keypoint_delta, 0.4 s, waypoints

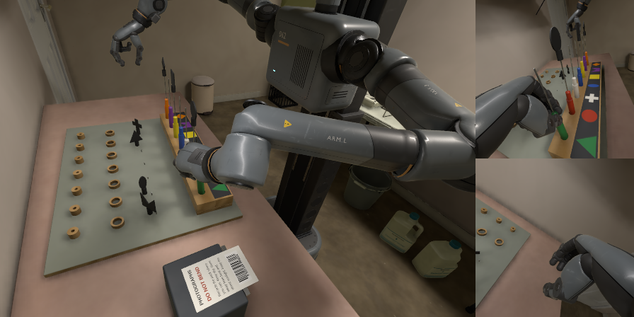R -363 290 906, 0 100 0, -94 0 -33, 35, tips 16 21 123, 26 73 125, 6 72 125, -13 40 66. L -49 374 431, 1 90 44, 89 20 -42, 0, tips 17 -39 122, 24 -55 125, 6 -56 124, -14 -43 56. Base. Camera 1315, 6 60 79, 100 -10 0

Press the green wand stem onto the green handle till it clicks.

R500500500495501497503500500t500500500i500500500m500500500r500500499 L500502502509498501501497505t500501500i500499500m500499500r500501500 B500500500
